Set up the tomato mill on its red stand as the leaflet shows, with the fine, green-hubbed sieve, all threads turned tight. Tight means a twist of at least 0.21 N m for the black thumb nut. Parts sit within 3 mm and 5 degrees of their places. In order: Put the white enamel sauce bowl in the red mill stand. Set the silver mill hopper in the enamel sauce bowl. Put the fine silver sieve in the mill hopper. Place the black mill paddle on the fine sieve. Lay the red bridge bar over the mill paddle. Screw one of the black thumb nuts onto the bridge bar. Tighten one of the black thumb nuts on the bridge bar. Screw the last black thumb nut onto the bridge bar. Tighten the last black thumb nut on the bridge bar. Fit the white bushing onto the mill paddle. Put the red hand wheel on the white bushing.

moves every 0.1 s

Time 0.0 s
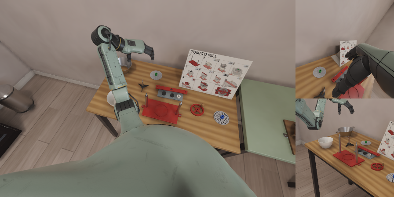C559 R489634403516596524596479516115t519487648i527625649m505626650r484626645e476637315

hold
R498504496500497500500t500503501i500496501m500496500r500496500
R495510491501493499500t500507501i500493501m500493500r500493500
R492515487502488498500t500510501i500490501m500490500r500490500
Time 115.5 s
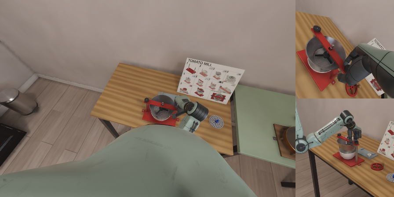C559 R549690343500600501489499599021t522529649i521586650m508553589r487548579e507668252

R530500503499494500500t498498500
R529500501499494500500
R507500504500494500500i500492499
R485499510500495500500i500493499
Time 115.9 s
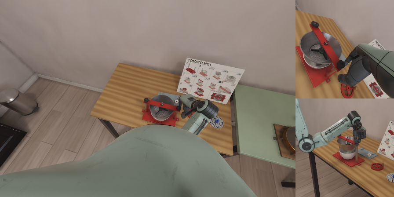C559 R555690345500600500479499598022t520528649i520585650m508553589r487548579e512667258

R482499508500497499500i500498500
hold
R499501501500500500500i500501500
hold
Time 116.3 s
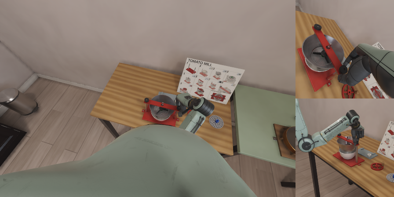C559 R552690346500600500478500597021t520528649i520584650m508553589r487548579e513667258

hold
hold
R490500488
R484500479
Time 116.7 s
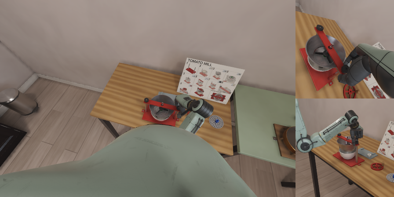C559 R550690343500600500478500597022t520528649i520586650m508553589r487548579e511668256

R498499489
R516500504i500497500
R528500508
R531500506i499494500
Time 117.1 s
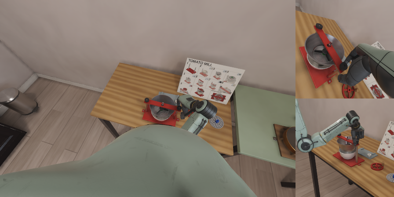C559 R556690343500600500477500597024t520528649i519590651m508553589r487548579e513667257

R517500516i500490499
R497499529i500494499
R482499517i500500499
R476500498i500502500
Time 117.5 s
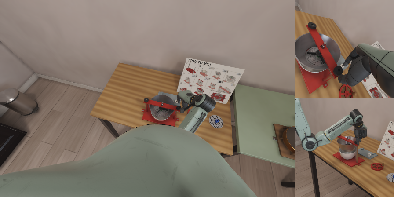C559 R554690350500600500478500597023t516526649i520583650m508553589r487548579e516666262

R473500494
R473500495t506504500
R486500483t506508499
R503501471
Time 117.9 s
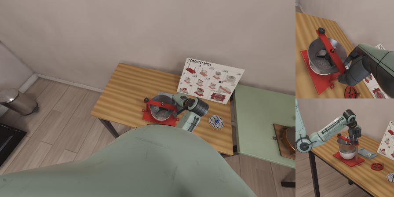C559 R546690346501600500478500597022t520527649i520584650m508553589r487548579e509668256

R516500484t500501500
R523500503
R529500507
R530500505t499499500
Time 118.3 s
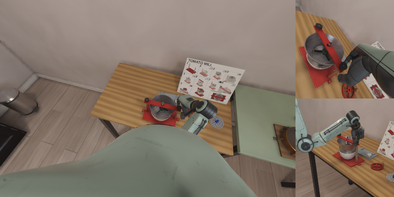C559 R556690343500600501477500597024t520528649i520590651m508553589r487548579e513667257

R515500517i499491499
R497499529
R483499517i500499500
R476500498
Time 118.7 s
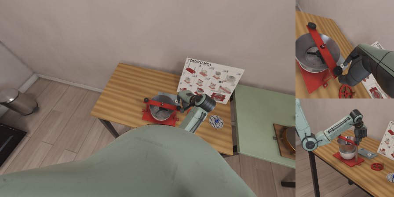C559 R554690350500600500478500597023t516526648i520584650m508553589r487548579e516666262

R472500493
R473500495t506504500
R486500483t507507500
R503501471t503506500
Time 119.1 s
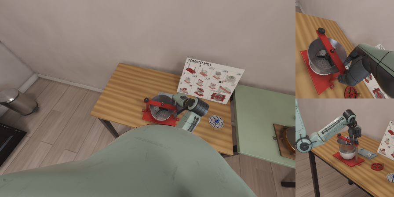C559 R547690344501600500478500597021t521528649i520584650m508553589r487548579e510668256

R516501484t500501500
R523500503
R529500507
R530500504t499499500
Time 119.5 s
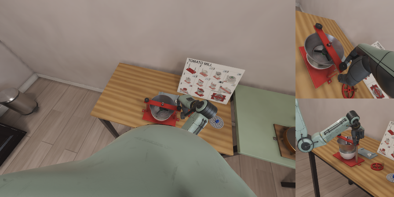C559 R556690343500600500477500597024t520528649i520590651m508553589r487548579e513667257

R515500516i499492499
R497499529i500495499
R483499517i500499500
R476500498
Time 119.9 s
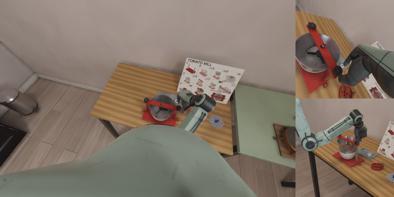C559 R554690350500600500478500597023t516526649i520584650m508553589r487548579e516666262

R472500493i500501500
R473500495t506504500
R486500483t506507500
R503501471t503506499
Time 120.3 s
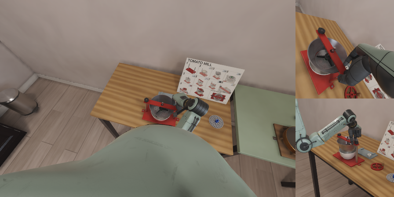C559 R547690344501600500478500597021t520528649i520584650m508553589r487548579e510668256

R516501484t500501500
R523500503
R529500507t499499500
R532500505m500500501
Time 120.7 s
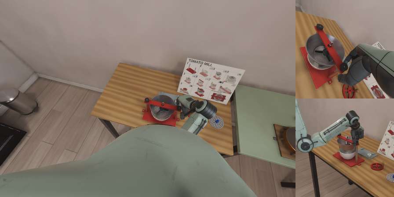C559 R554690343500600501477499597025t520528649i521592651m508553589r487548579e513667257

R519500517i498491499
R499499529i499493499
R483499516i500498500
R475499497i500501500
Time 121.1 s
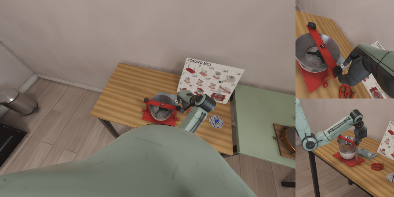C559 R554690350500600500478500597021t515528648i520583650m508553590r487548579e515666262

R472500494
R472500495t507502500
R485500483t510507500
R502500471t505506500
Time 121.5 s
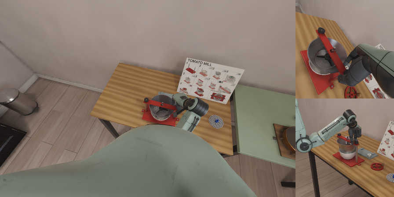C559 R546690344501600500478500597022t521528649i520584650m508553590r487548579e510668256

R515500484t500502500
R523500503t498500500
R529500507
R533500506i498500500
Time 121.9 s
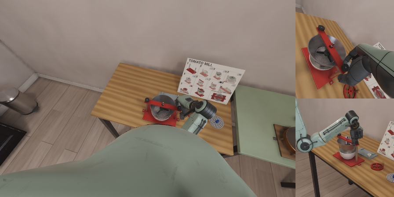C559 R556690343500600501476499597024t520528649i522591651m508553590r487548579e514667257

R525500519i495495499
R504501529i498491499
R485499516i499498500
R474499497
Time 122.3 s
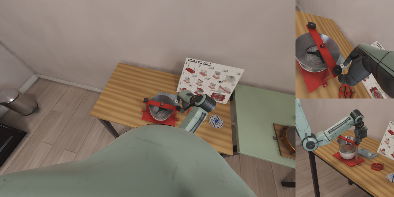C559 R554690350500600500478500597022t518527649i520584650m508553590r487548579e515666262

R470500494i500501500
R472500496
R486500484t509507500
R503500471
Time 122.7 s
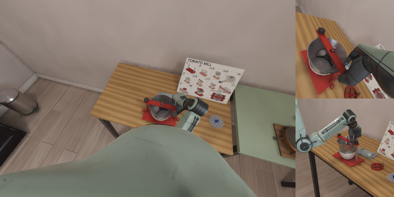C559 R546690344501600500478500597022t520528649i520584650m508553590r487548579e509668256

R515500483t501501500
R523500503t499500500
R529500507
R530500504i498497500
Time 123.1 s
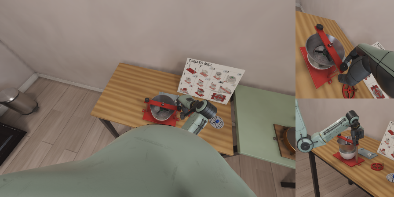C559 R556690343500600501477499597025t520528649i520592651m508553590r487548579e513667257

R510500505i498491499
R486500509i500493499
R482499508i500498500
hold
